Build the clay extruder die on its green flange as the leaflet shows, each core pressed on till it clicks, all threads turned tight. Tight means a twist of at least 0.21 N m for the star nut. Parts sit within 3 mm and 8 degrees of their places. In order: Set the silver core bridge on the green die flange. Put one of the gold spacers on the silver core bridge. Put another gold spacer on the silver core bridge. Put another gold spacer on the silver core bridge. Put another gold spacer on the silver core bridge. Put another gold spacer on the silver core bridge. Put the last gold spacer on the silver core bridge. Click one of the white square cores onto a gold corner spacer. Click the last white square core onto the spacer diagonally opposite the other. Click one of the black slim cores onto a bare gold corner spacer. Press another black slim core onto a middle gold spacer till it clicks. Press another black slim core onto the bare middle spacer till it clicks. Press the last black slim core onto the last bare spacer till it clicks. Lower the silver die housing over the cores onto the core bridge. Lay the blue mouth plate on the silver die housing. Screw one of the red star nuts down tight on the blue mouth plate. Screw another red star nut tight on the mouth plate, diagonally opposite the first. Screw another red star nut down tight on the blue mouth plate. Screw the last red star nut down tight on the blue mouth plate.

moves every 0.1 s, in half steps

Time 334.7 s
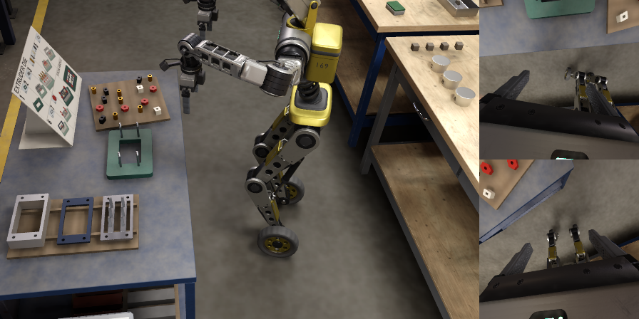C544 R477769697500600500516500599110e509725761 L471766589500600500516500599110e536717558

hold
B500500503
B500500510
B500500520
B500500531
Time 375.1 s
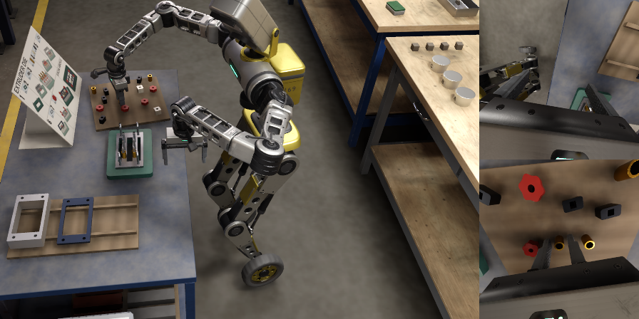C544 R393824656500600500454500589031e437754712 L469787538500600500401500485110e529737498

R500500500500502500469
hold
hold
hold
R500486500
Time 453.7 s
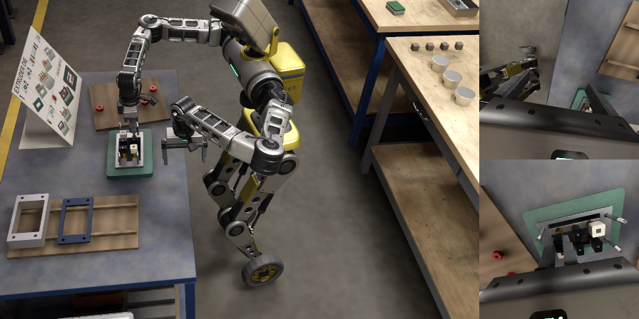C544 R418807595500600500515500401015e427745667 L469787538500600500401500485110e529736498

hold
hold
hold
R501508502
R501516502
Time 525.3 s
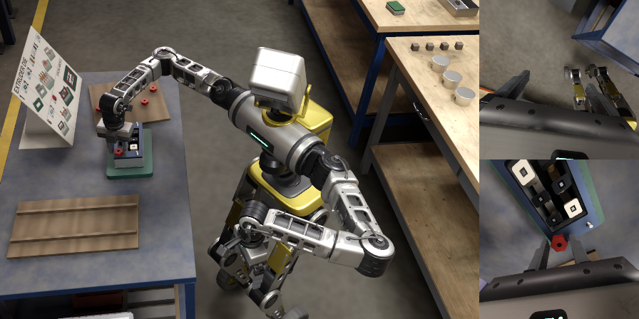C544 R410807565499600500600501495039e445753628 L519787441500600499461501592110e589739423

R500500500500386500500
R500500500500386500500
R500500500500384500500
R500500500500384500500
R500500500500386500500
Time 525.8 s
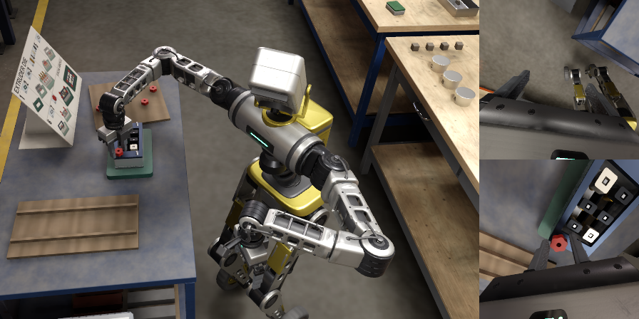C544 R410807565499600500562501578039e445753628 L519787441500600499461501592110e589739423

R500500500500386500500
R500500500502386499500
R500500500502386499500
R499500498500392500500
R500500500500432500500
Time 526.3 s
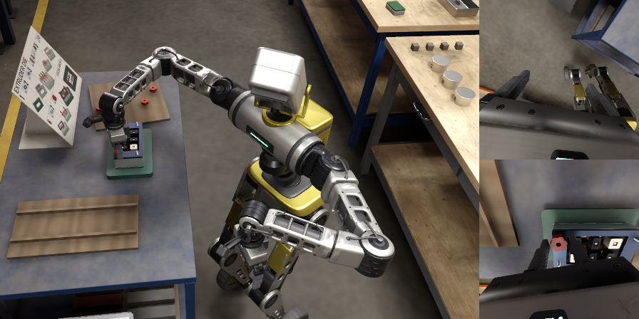C544 R410807565500600500464500593039e445753628 L519787441500600499461501592110e589739423

R500500500500474500500
hold
hold
R500500500500506500461
R500500500500516500500
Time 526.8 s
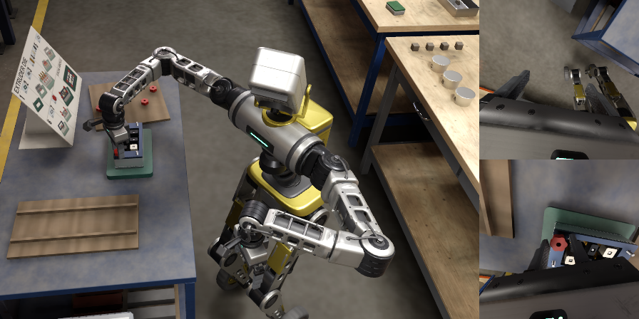C544 R410807565500600499446501584029e445753628 L519787441500600499461501592110e589739423

R500500500500538500500
R500500500500562500500
R500500500500588500500
R500500500500606500500
R500500500500614500500
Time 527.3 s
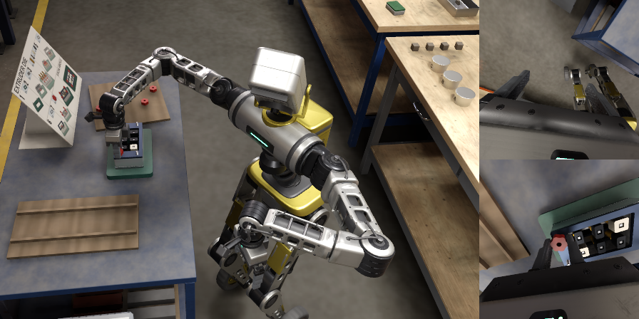C544 R410807565500600500507501600029e445753628 L519787441500600499461501592110e589739423

R501500502500618500500
R499498502500618500500
R499498502500618500500
R499498502500618500500
R501498502500618500500
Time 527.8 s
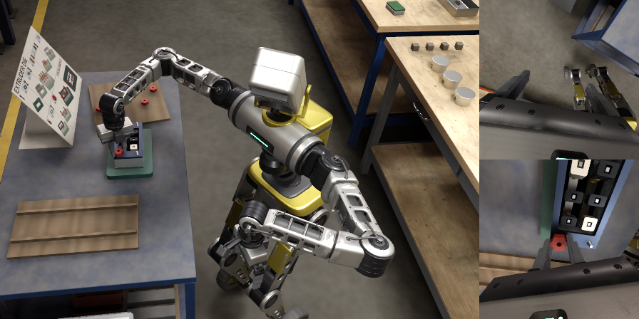C544 R410807565499600500591501541029e445753628 L519787441500600499461501592110e589739423

R501498502500618500500
R501498502500618500500
R501498502500616500500
R501498502500616500500
R501498502500618500500
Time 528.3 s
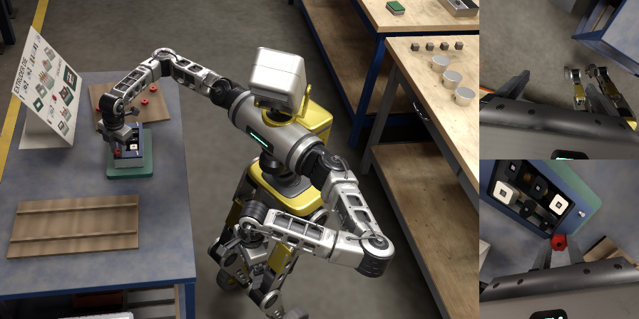C544 R410807565500600501580501439029e445754628 L519787441500600499461501592110e589739423

R501498502500618500500
R501498502500618500500
R501498502500618500500
R501498502500618500500
R501498502500614500500
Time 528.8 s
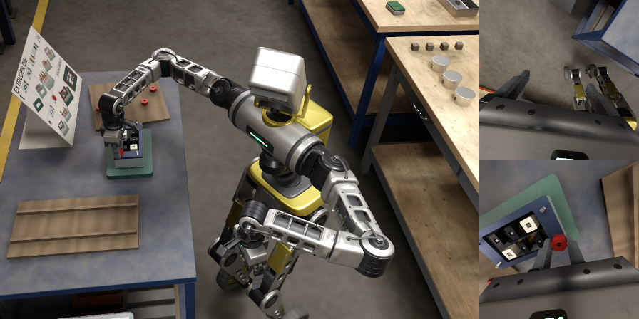C544 R410807565500600501484501401029e444754628 L519787441500600499461501592110e589739423

R501498502500592500500
R501498502500568500500e498490501
R501498502500558500500
R501498502500556500500
R501498502500556500500
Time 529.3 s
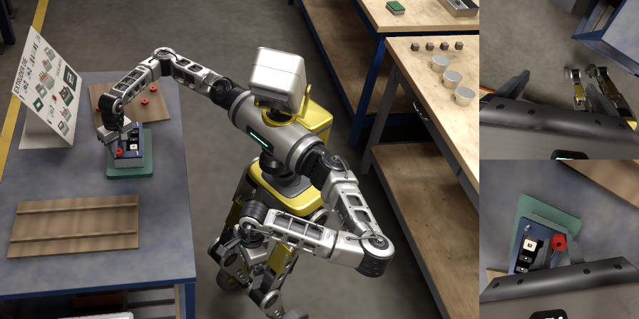C544 R410807565501600500427501432029e444753628 L519787441500600499461501592110e589739423

R501498502500552500500
R501498502500536500500
hold
hold
hold
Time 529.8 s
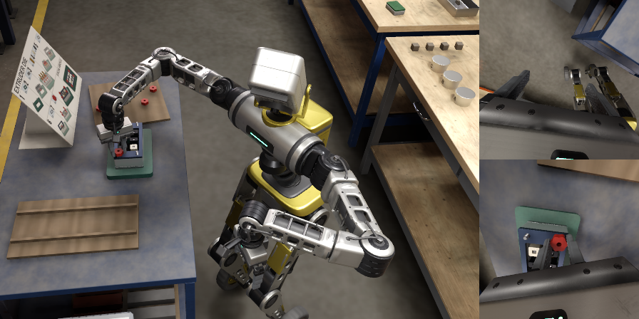C544 R410807565501600500413501451029e445753628 L519787441500600499461501592110e589739423

R501498502500504500513
hold
R500498500
hold
R500488500500498500500
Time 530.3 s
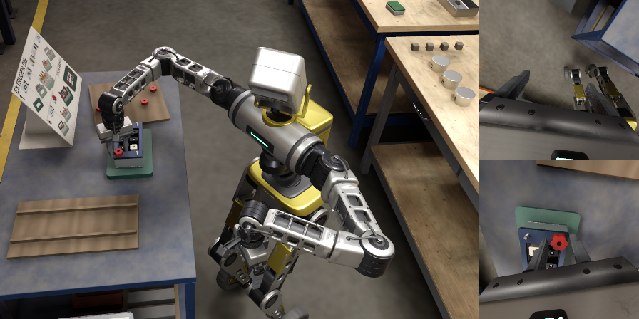C544 R410807565501600500412500453042e445753628 L519787441500600499461501592110e589739423

R502464506500494500500
R503454526500482500500
R503464557500462500500
R506482590500442500500
R510496613500426500500
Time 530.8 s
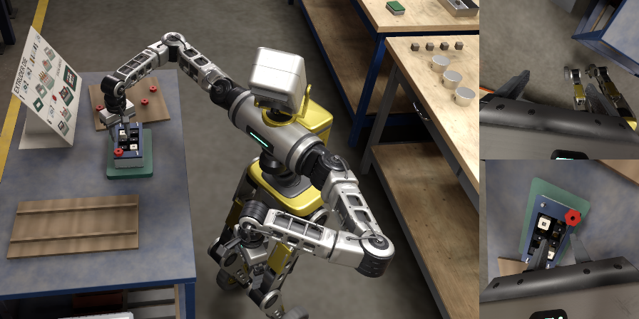C544 R411799579501600500432500426042e452743635 L519787441500600499461501592110e589739423

R511502623500416500500e588412550
R510504626498414501500e585434539
R510504628498414501500e581450530
R510506628500412500500e571468524
R510506628501412502500
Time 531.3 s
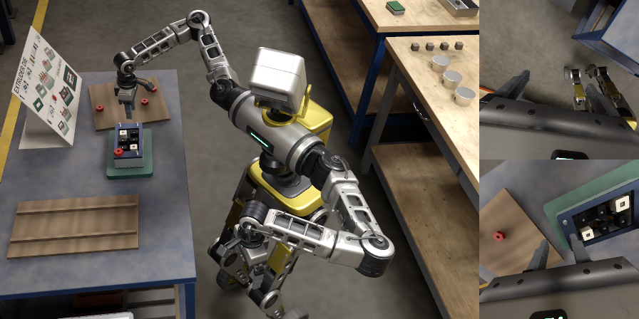C544 R414800613500600499505499400042e474726645 L519787441500600499461501592110e589739423

R510506628500412500500
R510504628500412500500
R512504627500412500500
R511508622502416501500
R510514611502424501500e518524512
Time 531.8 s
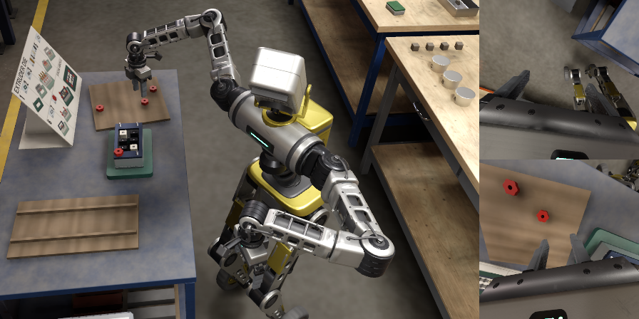C544 R417802647500600499573500432042e486726649 L519787441500600499461501592110e589739423

R507530585502440499500e507530511
R504552551500462500500
R500556523500482500500
R500544506
R500528500
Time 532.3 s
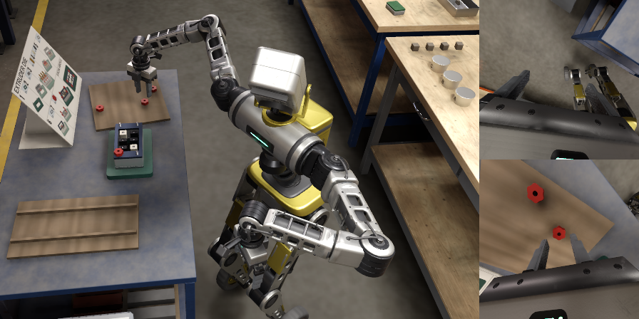C544 R418813657500600499587499451042e485732650 L519787441500600499461501592110e589739423

hold
R500504500
hold
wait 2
R498524499501498502500e498518501 Le498510501
R498548499502498501500e494524500
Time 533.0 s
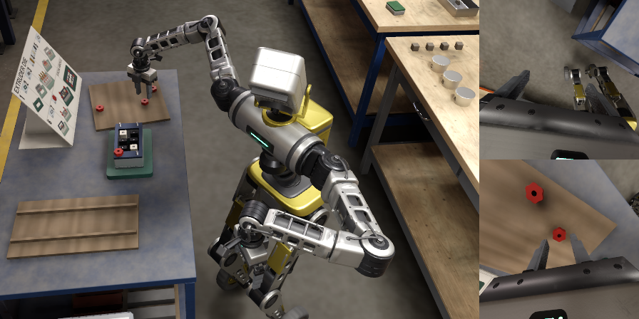C544 R418816657500600499587500452042e484734650 L519787441500600499461501592110e589739423

R499548498502498499500
R500534500
R500518500
hold
R500500500
hold
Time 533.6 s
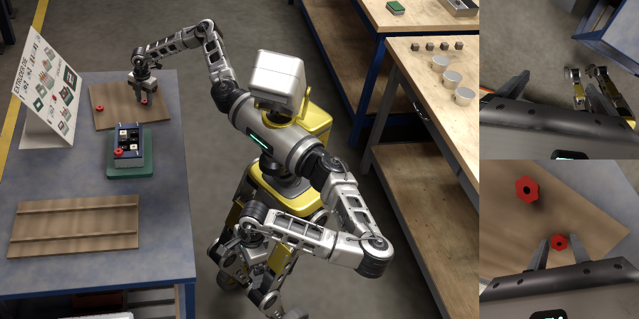C544 R417824656500600500588500452042e482737650 L519787441500600499461501592110e589740423

R500500500500500500460
R500500500500500500460
R500500500500500500471
hold
R500496500
R500476500
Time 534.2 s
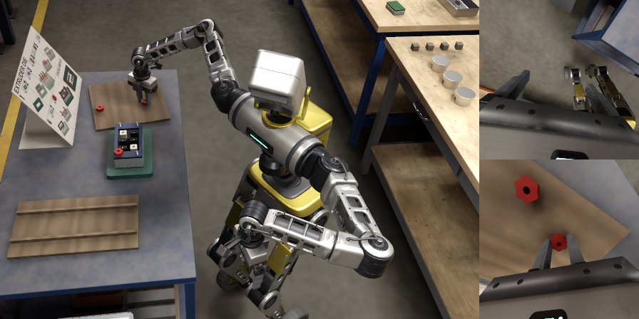C544 R417824656500600500588500452029e482737650 L519787441500600499461501592110e589740423

R500452500500498500500
R502428491500490500500
R501416481500476500500
R502428462500452500500
R504452445500430500500e515496502
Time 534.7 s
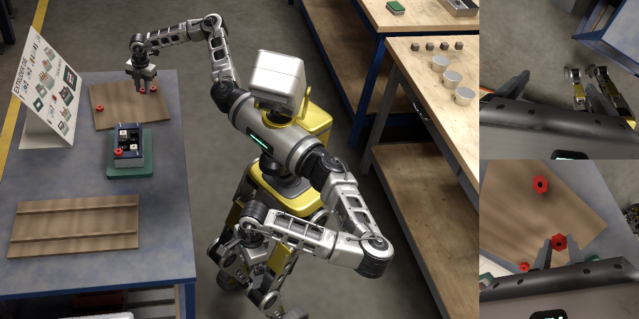C544 R417808654499600501593501464029e487731650 L519787441500600499461501592110e589740423

R502466433499414498500e507504502
R501470429499408498500e502504501
R503480427499406498500
R503490427500406500500
R503496427498406501500
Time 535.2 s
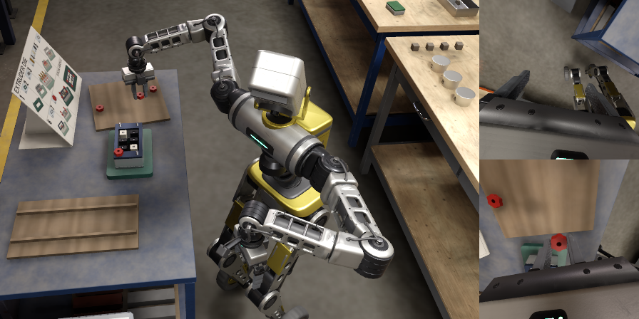C544 R418800634500600501586500551029e487731650 L519787441500600499461501592110e589740423

R503498427498406501500
R505500426499406498500e477514498
R503500427500408500500e472520497
R502500431500412500500
R502500439500420500500
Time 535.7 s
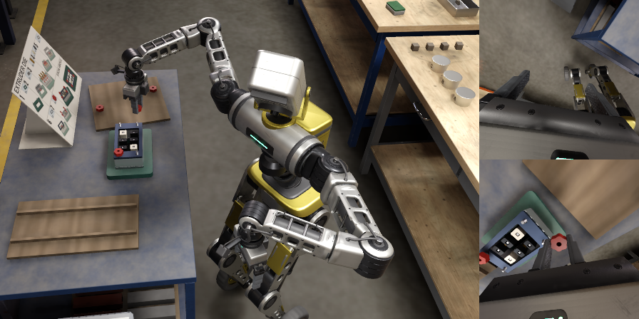C544 R419800614499600500518500598029e481735650 L519787441500600499461501592110e589740423

R503506449499434498500
R502510462500452500500
R502514477500472500500
R501514489498486501500
R499510498
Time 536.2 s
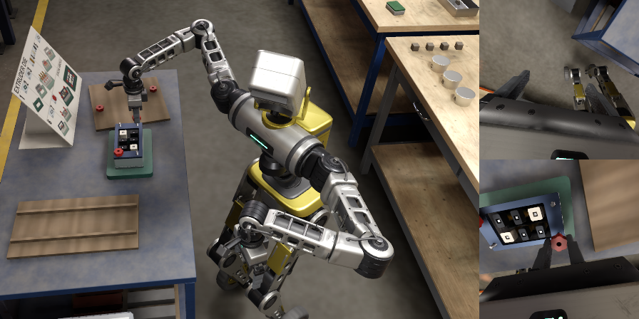C544 R420802605500600500480500598029e476736648 L519787441500600499461501592110e589740423

R500504500500498500500
hold
hold
hold
R498510501
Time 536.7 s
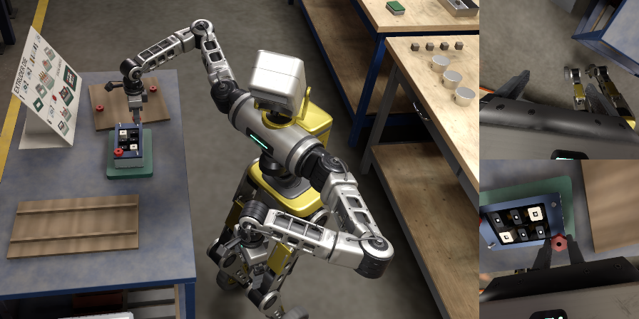C544 R420803605500600500478500598029e476736648 L519787441500600499461501592110e589740423

R498520501
R500520500
R500516500
hold
hold
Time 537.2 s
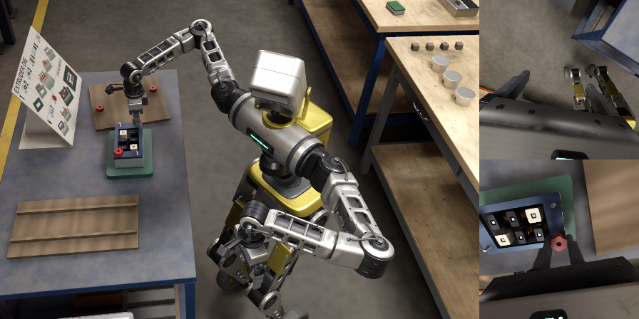C544 R419806605500600500478500598029e475736648 L519787441500600499461501592110e589740423

hold
R500508500500528500500
R500508500500560500500e498508501
R498508501500588500500
R498508501500606500500
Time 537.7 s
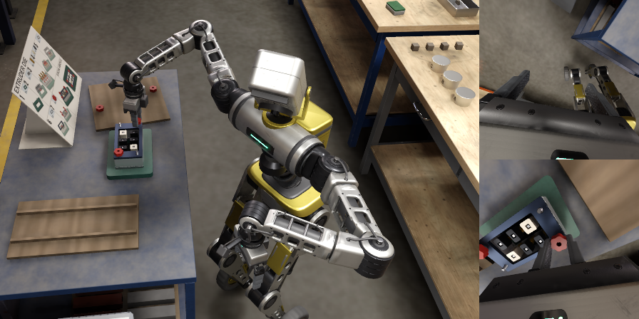C544 R419806605500600500516500599029e476737648 L519787441500600499461501592110e589740423

R498508501500616500500
R498508501500618500500
R498508501500618500500e498500499
R501508502500620500500e500502500
R501508502500620500500e500500500
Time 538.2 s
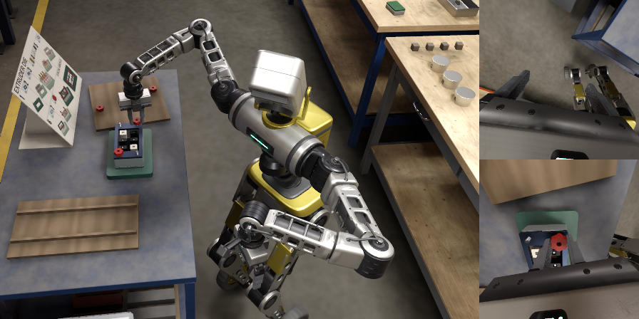C544 R419806605500600500594500534029e475736648 L519787441500600499461501592110e589740423

R501508502499618498500
R501508502500618500500
R501508502500618500500
R501508502500620500500e500498500
R501508502500620500500
